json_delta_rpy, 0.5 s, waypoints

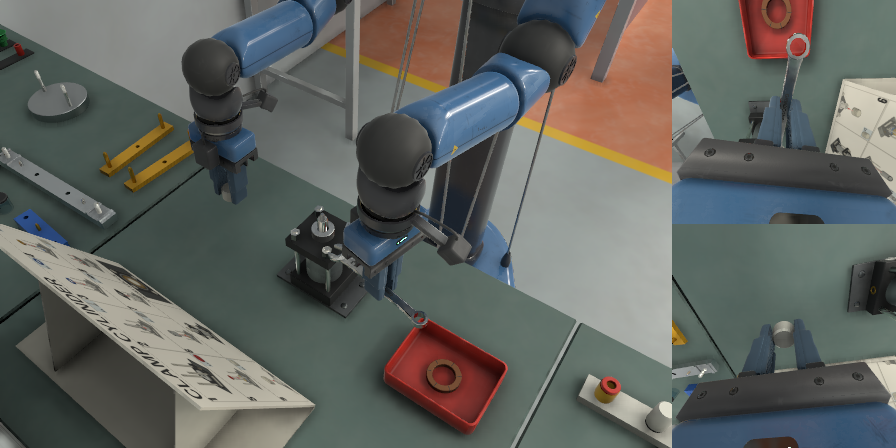R 550 -148 955, 4 -1 -100, 0 100 -1, 27. L 593 171 1002, 1 -1 -100, 98 -21 1, 13. Base. Camera 977 389 1599, -54 -41 -74, -59 80 -1

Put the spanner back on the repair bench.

{"right": {"position": {"x": -3.1, "y": 122.0, "z": 70.0}, "rotation": {"roll": 0.3, "pitch": 0.2, "yaw": 0.0}, "grip": 0.00}, "left": {"position": {"x": -64.0, "y": 2.5, "z": 0.0}, "rotation": {"roll": 0.3, "pitch": 0.4, "yaw": 55.6}, "grip": 0.00}}
